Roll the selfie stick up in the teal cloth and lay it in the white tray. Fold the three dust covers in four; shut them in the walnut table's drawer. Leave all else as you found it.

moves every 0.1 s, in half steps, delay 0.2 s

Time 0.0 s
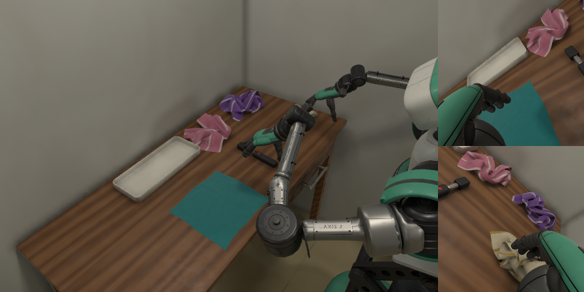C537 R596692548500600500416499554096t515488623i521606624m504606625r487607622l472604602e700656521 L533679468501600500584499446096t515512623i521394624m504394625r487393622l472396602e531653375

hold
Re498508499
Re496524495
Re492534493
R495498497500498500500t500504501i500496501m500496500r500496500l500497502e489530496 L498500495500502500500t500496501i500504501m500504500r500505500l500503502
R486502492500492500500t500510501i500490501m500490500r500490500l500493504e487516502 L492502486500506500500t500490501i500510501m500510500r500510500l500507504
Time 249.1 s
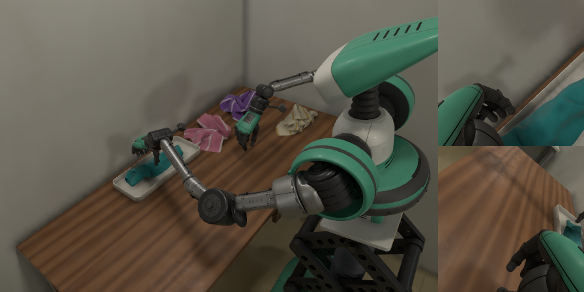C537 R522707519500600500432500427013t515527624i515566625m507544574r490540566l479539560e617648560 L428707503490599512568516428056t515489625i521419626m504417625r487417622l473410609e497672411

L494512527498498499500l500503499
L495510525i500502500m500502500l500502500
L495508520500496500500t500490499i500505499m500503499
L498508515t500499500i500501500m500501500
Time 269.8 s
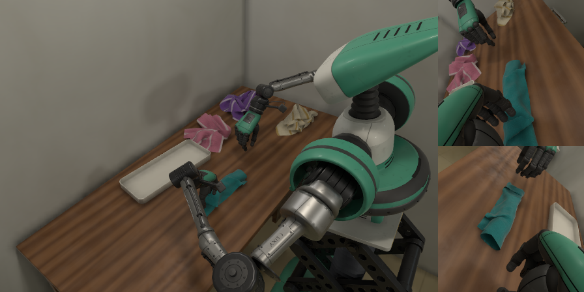C537 R522707519500600500432500427013t515527624i515566625m507544574r490540566l479539560e617648560 L486705447500600501461501408051t514486624i521421625m504420626r487420622l472418609e507662350

hold
Rt504502500i500504501m500500501
Rt527513498i499523500m499502517r500499505l500500501
Rt546533485i504552491m497527544r498509535l499500516
Rt546550469i508561479m495579544r494551554l492521540
Rt521558457i510548476m499605508r493595531l483564536
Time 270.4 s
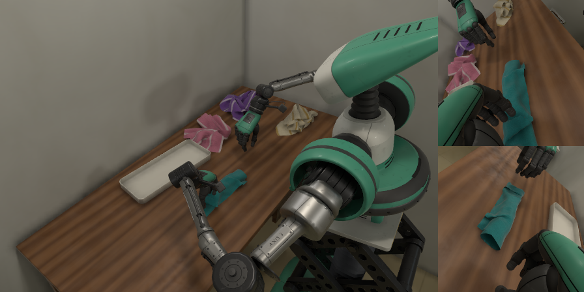C537 R522707519500600500432500427014t532533624i515581626m506544585r490539569l478539561e617648560 L486705447500600501461501408051t514486624i521421625m504420626r487420622l472418609e507662350

Rt493548463i508524483r494589500l481579509
Rt486528478i504509492r499551482l487560486
Rt489511492i502506493m501509491l497526483
Rt495503499r500509492l500508492
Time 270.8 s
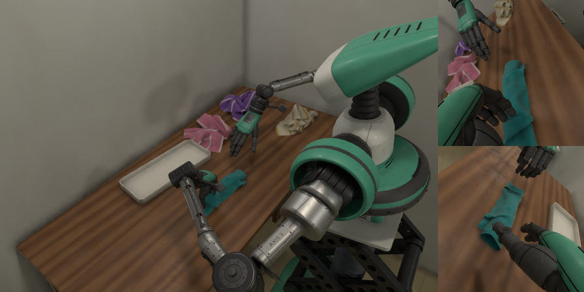C537 R522707519500600500432500427033t567593582i524637603m503644611r483624614l463596603e617648560 L486705447500600501461501408051t514486624i521421625m504420626r487420622l472418609e507662350

R500500496500504500500r499506493l501503497 L498500499
R499502486499510502500 L493500496
R497504473500518504500r500500499 L488500493
R495504460499524506500t501500499r500499500 L484500491500498500500
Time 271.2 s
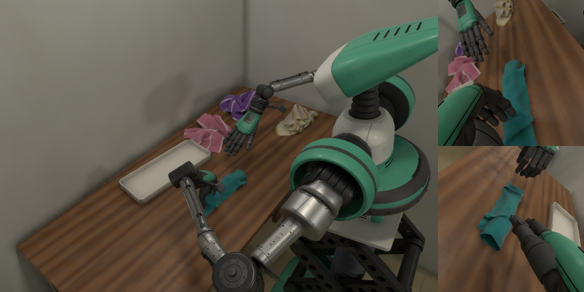C537 R522707519500600500431500428029t556604575i526643597m504653602r482644599l460623585e617648560 L485705447500600501461501408051t514486624i521421625m504420626r487420622l472418609e507662350

R494504453498528508500r500503496 L480500491
R496506450498532508500t500500499 L475500488
R495506447496532507500 L471500486499498502500
R494506446495532509500 L469502485
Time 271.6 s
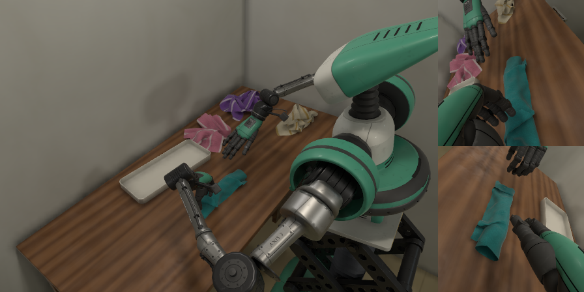C537 R521708511496600499420496441030t556604574i526643597m504653602r483641603l460623585e617649560 L482705446500600501462501408051t514486624i521421625m504420626r487420622l472418609e507662350

R494506449497532510500 L468502484500498500500
R494506449498534508500 L468502484
R493504448498534508500r500499500e467532489 L468502484500498500500
R493504448498532508500r500503496 L468502484500496500500
